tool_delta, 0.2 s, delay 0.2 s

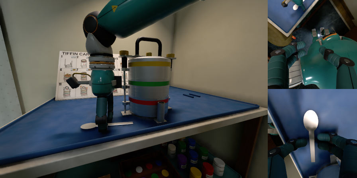R -78 144 244, -1 100 0, -17 0 99, 21, tips 0 -20 129, 12 18 131, -12 19 131. L -80 -200 43, 0 100 0, 88 0 -48, 32, tips 0 25 145, 12 -24 147, -12 -24 147. Base. Head 16 11. Camera 153, 0 18 98, 100 0 0

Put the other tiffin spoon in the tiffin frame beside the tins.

R500500502500500500499t500502500i500498500m500498500 L500500500500500500501t500500500i500500500m500500500 B500500500
